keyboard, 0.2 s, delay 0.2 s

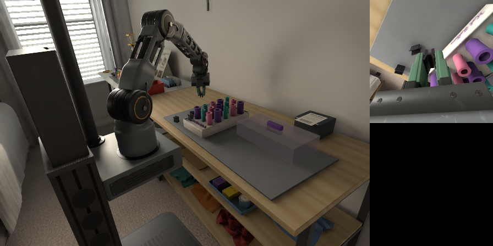R 60 366 1139, 3 99 14, 98 -1 -17, 17. Base. Camera 510, -4 43 90, 100 8 0

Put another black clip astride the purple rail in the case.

> a8 r5 s32 q8 x6
